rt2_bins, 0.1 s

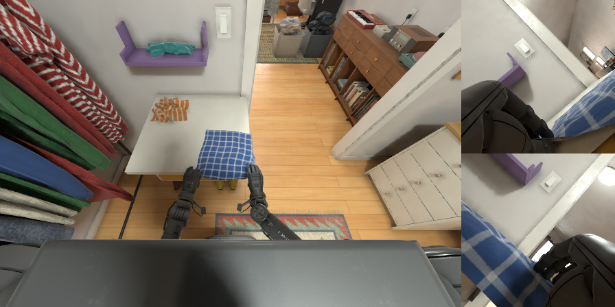R 433 -88 805, 73 5 -68, 68 5 73, 57, tips 13 5 105, 18 74 106, 3 74 106, -11 74 102, -23 74 92. L 421 139 834, 76 -14 -64, -63 11 -77, 0, tips 13 -31 105, 18 -43 106, 4 -40 106, -10 -38 102, -23 -66 91. Base. Head 0 57. Camera 120 1 1469, 54 0 -84, 0 -100 0

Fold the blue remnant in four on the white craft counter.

0 131 128 128 128 128 128 77 128 128 128 128 128 128 129 128 127 128 128 128 128 128 128 128 128 128 128 128 128 255 128 128 128 128 128 128 128 128 128 128 128 128 128 128 128 128 128 128 128 128
